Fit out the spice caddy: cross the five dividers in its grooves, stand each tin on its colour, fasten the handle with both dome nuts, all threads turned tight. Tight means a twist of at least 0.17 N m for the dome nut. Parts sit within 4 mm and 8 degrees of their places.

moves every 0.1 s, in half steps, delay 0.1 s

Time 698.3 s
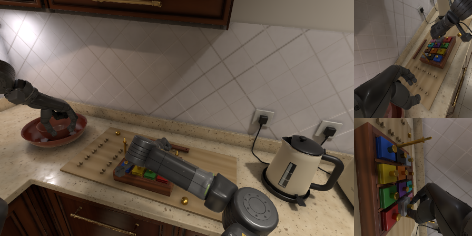C529 R501623383561577520470499595002t515534624i516557625m507546563r490542556l478541551e548594312 L410590380500600499428500430032t515477624i524430626m506430625r490459566l479461560e332578332

R499510496
hold
hold
hold
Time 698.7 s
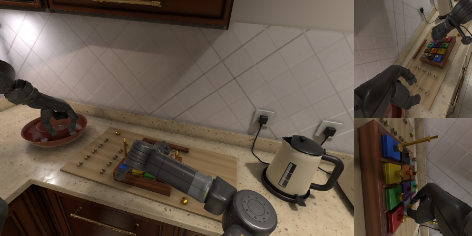C529 R501625383561577520470498595002t515534624i516557625m507546563r490542556l478541551e548594312 L411590380500600499428500430032t515477624i524430626m506430625r490459566l479461560e332578332

R501498498t501507498i501493498 L508508516500496500500t500497500i500502500m500501500
R501496498t501500500i500499500 L515520540500492500500t500493499i500504499m500503499r500500498l500500498
Rt500499500i500501500 L524534566500486500500t500499500i500501500m500501500r500501500l501500500
R502490499t500498500i500502500 L528542584500482500500l500500501e536502534
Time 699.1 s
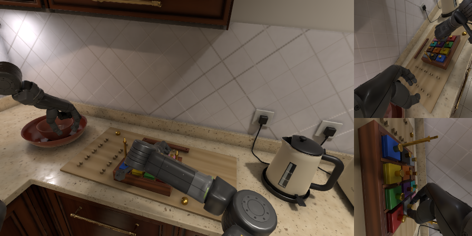C529 R501624383561577520470499595004t515533624i516558626m507546563r490542556l478541551e548594312 L413594388500600499432500427025t515473624i524432625m506432624r490460565l479461558e335579335

R502474499t500498500i500502500e498482501 L532548591501480502500m500499501r500500501l500500501e545500536
R502456501501502502500t500498500i500503500 L533548593502480501500
R501450518497510513500t500493500i499508500m500498503r500500503l500499502 L533548593502480499500
R498460538494516524500t500495500i499507500m500499504r500499504l501497503 L530548591502480499500
